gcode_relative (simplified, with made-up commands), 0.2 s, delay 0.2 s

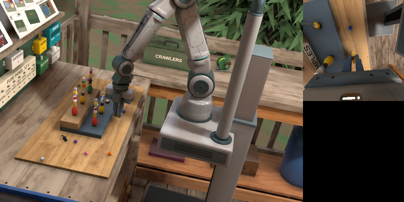R 364 174 54, 0 0 -100, -100 4 0, 11. Base. Camera 0 1448 865, 16 -86 -48, -96 -25 14

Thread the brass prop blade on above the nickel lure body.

G91 G1 X15.8 Y-1.4 Z39.8 A0.0 B-0.2 C2.0 S0.4
